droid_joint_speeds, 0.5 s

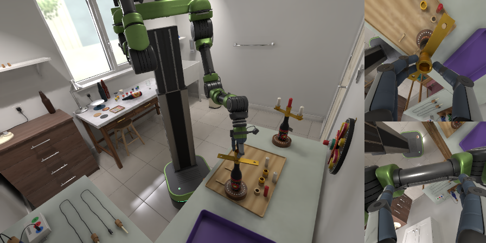R joints -5 78 127 -3 115 2, 276 -199 1628, 0 0 -100, 100 0 0, 126, tips 0 -75 146, 12 74 147, -12 74 147. L joints -6 25 81 8 -68 170, 671 138 1069, -3 -1 -100, 96 -28 -3, 28, tips 0 24 145, 12 -22 147, -12 -22 147. Torso joints 822. Base. Camera 1209 -219 1662, -83 17 -53, 28 95 -13

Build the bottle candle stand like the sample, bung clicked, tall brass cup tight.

[0.00, 0.00, 0.00, 0.00, 0.00, 0.00, 0.00, 0.000, 0.000, 0.000, 0.000, 0.000, 0.000, 0.000, 0.000, 0.000, 0.12, 0.13, -0.21, 0.74, -0.37, -1.31, 0.93, 0.000, -0.017, -0.005, 0.000, 0.012, -0.003, 0.000, 0.013, -0.003, 0.000, 0.000, 0.000, 0.000]
